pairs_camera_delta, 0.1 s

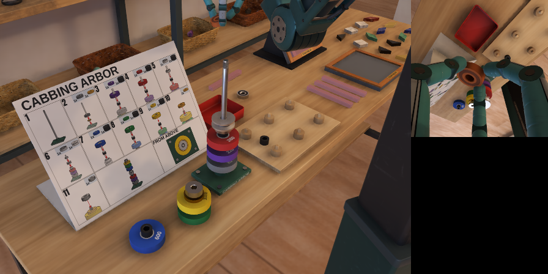R 46 -308 1010, 0 79 61, 82 35 -45, 32, tips 0 -29 153, 13 8 148, -25 15 152. Base. Camera 694, 0 -79 -61

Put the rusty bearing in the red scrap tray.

position x=+0 y=+0 z=-1 rotation rx=+0.1 ry=+0.0 rz=+0.0 grip=-15 thumb thumb_x=+0 thumb_y=+11 thumb_z=-4 index index_x=-1 index_y=-1 index_z=+0 middle middle_x=+12 middle_y=-7 middle_z=-5 | base forward=+0 left=+0 turn_left=+0.0
